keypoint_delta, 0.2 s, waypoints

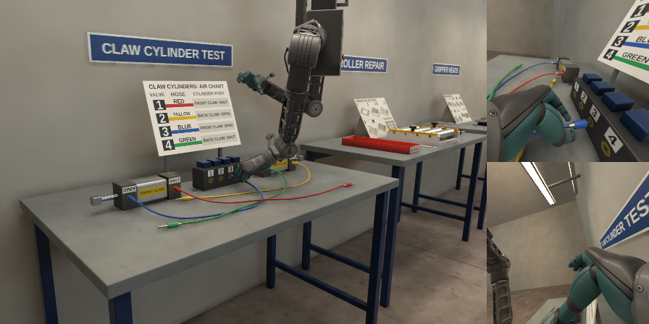R 43 18 1755, 11 41 -90, -72 -60 -36, 96, tips 15 -12 123, 21 106 124, 4 106 125, -13 107 122. L -14 369 1405, -46 73 50, 74 0 67, 10, tips 15 -29 124, 15 -64 125, 7 -43 70, -10 -41 63. Base. Camera 413, 0 21 98, 100 -1 0

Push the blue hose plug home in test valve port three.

R500500500t500500500i500500500m500500500r500500500 L500500500496500496505500504t500495500i500505500m499500504r500501503 B500500500
